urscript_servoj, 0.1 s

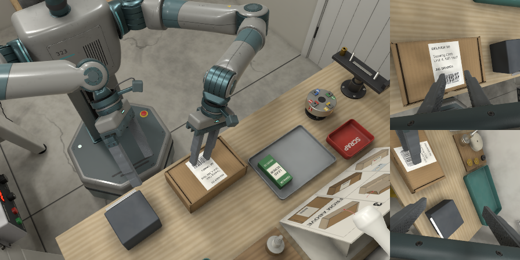R joints 133 18 -111 107 -91 69 27, 650 -20 224, 62 3 -79, 69 -49 53, 128. L joints 98 43 -82 100 -80 76 64, 656 150 100, 20 -38 -90, 6 -92 40, 42. Torso joints 557. Base. Camera 1053 -74 983, -47 25 -85, 52 85 -4
servoj([2.3298, 0.3178, -1.9287, 1.8645, -1.5840, 1.2004, 0.4743]) # right
rq_move(0) # right
servoj([1.7126, 0.7561, -1.4377, 1.7539, -1.3977, 1.3344, 1.1166]) # left
rq_move(171) # left
set_torso([0.557])
set_base([0.000, 0.000, 0.0000])

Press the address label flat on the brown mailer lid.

servoj([2.3298, 0.3176, -1.9285, 1.8637, -1.5832, 1.2007, 0.4732]) # right
servoj([1.8240, 0.7643, -1.4511, 1.7902, -1.4121, 1.4299, 1.0794]) # left
rq_move(100) # left
set_base([0.000, 0.000, 0.0002])
